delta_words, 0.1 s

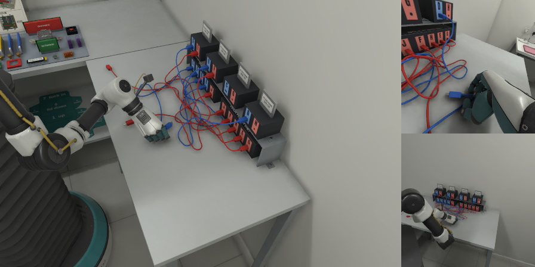R -88 827 728, 34 91 23, 61 -3 -79, 8, tips 18 30 105, 18 65 108, 6 43 74, -10 40 65, -21 40 59. Base. Camera 825, 4 75 66, 100 -6 0

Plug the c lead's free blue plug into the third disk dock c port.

R up 3 away 1 ccw 1 tipleft 1 open 3t500496502i500499500m500500500r500500501l500500500 B500500500
